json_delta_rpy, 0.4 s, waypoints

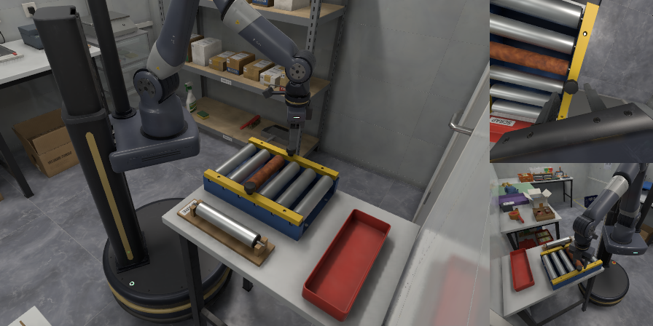R 391 -311 908, 1 -1 -100, 46 89 0, 50. Base. Camera -48 -989 1430, 31 73 -61, 93 -38 1

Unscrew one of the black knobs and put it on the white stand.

{"arm": {"position": {"x": 0.2, "y": -0.3, "z": -36.3}, "rotation": {"roll": 0.0, "pitch": 0.0, "yaw": -0.4}}, "base": {"forward": -0.1, "left": 0.1, "turn_left": 0.0}}
